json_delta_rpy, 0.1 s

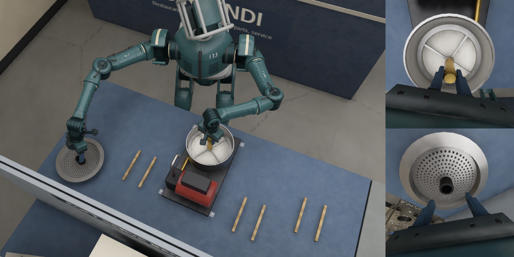R 612 -540 93, 26 -23 -94, 68 73 1, 72. L 491 87 138, 0 -2 -100, -51 -86 2, 27. Base. Camera 1179 152 1509, -47 -10 -88, -13 99 -4

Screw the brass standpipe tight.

{"left": {"position": {"x": 0.0, "y": 0.3, "z": -0.1}, "rotation": {"roll": 0.3, "pitch": -0.7, "yaw": -12.7}, "grip": 0.09}}
